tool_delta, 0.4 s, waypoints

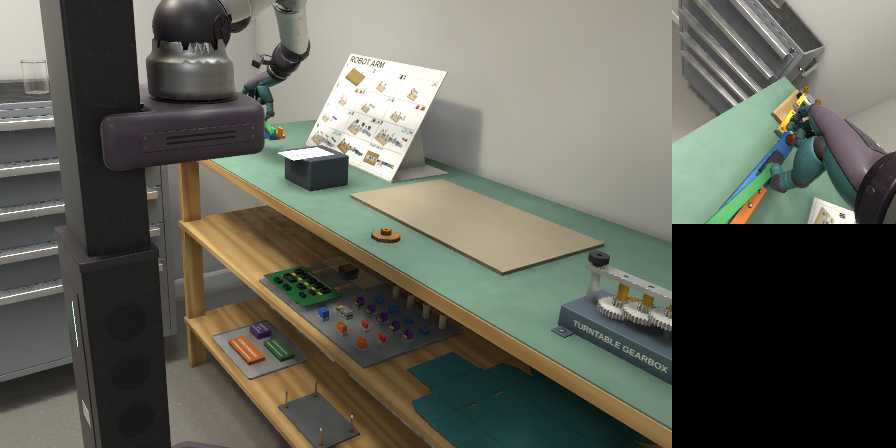R -207 340 1694, -7 100 5, -76 -8 64, 39, tips 15 10 114, 15 84 116, 6 44 74, -10 40 66, -22 39 59. Base. Camera 1301, 1 36 93, 100 -4 0

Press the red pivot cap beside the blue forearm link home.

R501500493500500500502t501498501i501500500m500500500r500500500l500500500 B500500500
